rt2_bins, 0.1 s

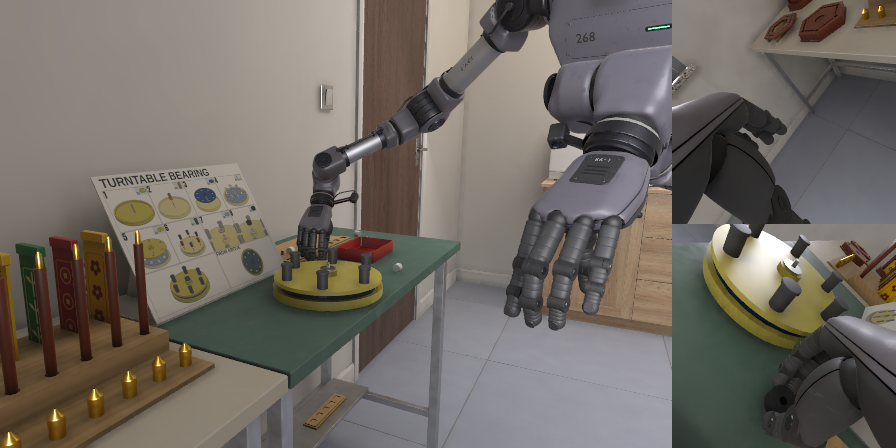R 317 -582 26, 0 0 -100, 79 62 0, 24, tips 15 28 124, 22 66 125, 5 68 125, -12 61 122, -31 61 109. L 603 194 205, 0 0 -100, -100 0 0, 96, tips 15 12 123, 26 -105 124, 5 -106 125, -16 -106 122, -40 -102 103. Base. Camera 1047 419 360, -60 -78 -19, -79 61 1

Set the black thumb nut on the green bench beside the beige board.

0 128 127 126 128 128 128 227 127 125 130 128 130 129 128 130 129 128 128 128 128 128 128 128 128 128 128 128 128 0 128 128 128 128 128 128 128 128 128 128 128 128 128 128 128 128 128 128
